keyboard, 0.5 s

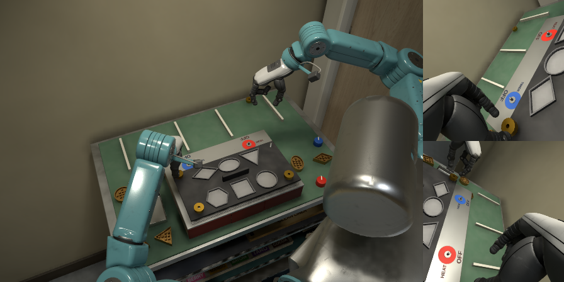R 136 649 755, 0 100 0, -99 0 10, 27, tips 15 18 124, 15 76 126, 6 44 74. L -116 714 570, -1 100 0, -1 0 -100, 16, tips 15 -25 124, 15 -67 125, 7 -45 63. Base. Camera 1683, -2 73 68, 100 3 0

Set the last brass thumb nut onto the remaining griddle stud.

R> a8 f54 w100 e16 L> d4 r63 s65 e17 z3 thumb 0 -1 0 middle -1 0 8
